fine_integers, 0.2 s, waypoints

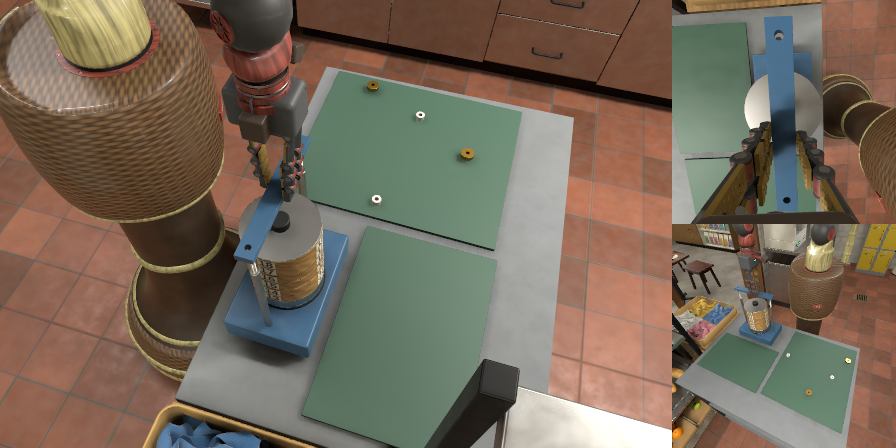R 310 -366 334, 0 0 -100, -90 44 -1, 27. Base. Camera 329 -854 959, 7 54 -84, 99 -14 0
31023,-36553,33361,-16623,26654,-94,2722,0,0,0

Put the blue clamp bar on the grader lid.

31074,-36678,32580,-16644,26666,-60,0,16,6,0
